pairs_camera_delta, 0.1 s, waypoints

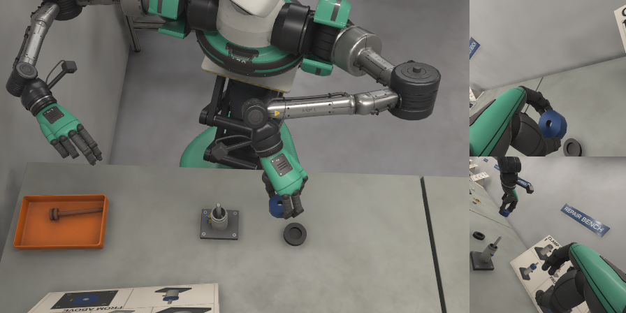R -329 -4 1033, 37 76 54, 58 26 -77, 34, tips 15 22 124, 24 71 125, 6 71 126, -10 40 66, -22 39 59. L 101 105 1001, 7 62 78, -57 -62 54, 41, tips 14 -18 124, 23 -74 125, 6 -73 125, -10 -43 56, -22 -42 51. Base. Camera 1163, 1 -46 -89

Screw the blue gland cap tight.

R: rotation rx=+0.2 ry=+0.0 rz=+0.0 grip=+1 thumb thumb_x=+0 thumb_y=-1 thumb_z=+0 middle middle_x=+0 middle_y=+0 middle_z=+0 ring ring_x=+0 ring_y=+0 ring_z=+0 little little_x=+0 little_y=+0 little_z=-1 | L: position x=-60 y=-9 z=+4 rotation rx=+3.4 ry=-10.5 rz=-13.4 grip=-15 thumb thumb_x=+6 thumb_y=-45 thumb_z=-18 index index_x=-2 index_y=+24 index_z=-8 middle middle_x=+0 middle_y=+21 middle_z=-8 ring ring_x=+0 ring_y=+0 ring_z=+0 little little_x=+0 little_y=+0 little_z=+0 | base forward=+0 left=+0 turn_left=+0.0
